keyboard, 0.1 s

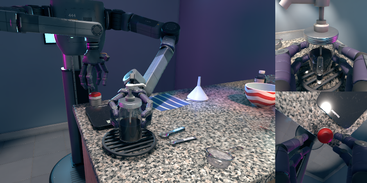R -217 251 939, 0 100 0, -45 0 -89, 73, tips 22 -46 176, 22 46 176, -22 46 176, -22 -46 176. L -25 268 567, -3 26 -96, -100 0 3, 68, tips 22 42 175, 22 -45 176, -22 -45 176, -22 43 175. Camera 352, 0 29 96, 100 0 0

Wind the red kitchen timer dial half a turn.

R> x1 L> x15
